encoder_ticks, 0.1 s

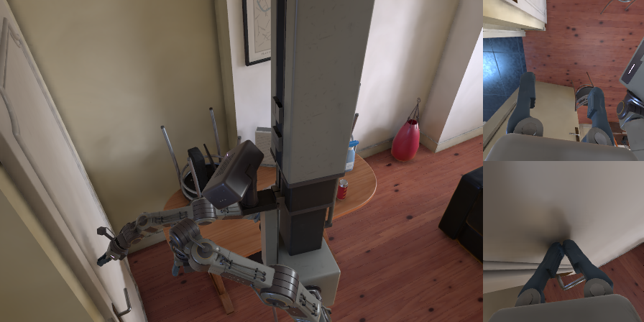R joints 115 -7 -25 45 -22 -13 40, 691 -216 1230, 80 5 -60, -12 -96 -24, 0. L joints 162 3 32 56 -32 -106 147, 355 75 1490, 5 -10 -99, -100 3 -5, 72. Torso joints 637. Base. Camera 301 674 2388, -14 -74 -66, -97 23 -6
3356,1966,1758,2559,1796,1898,2500,0,3888,2084,2407,2690,1689,842,3724,72,637,0,0,2048

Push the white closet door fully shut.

3277,2005,1780,2385,1818,1816,2507,0,3879,2080,2407,2673,1692,836,3719,72,637,0,0,2048
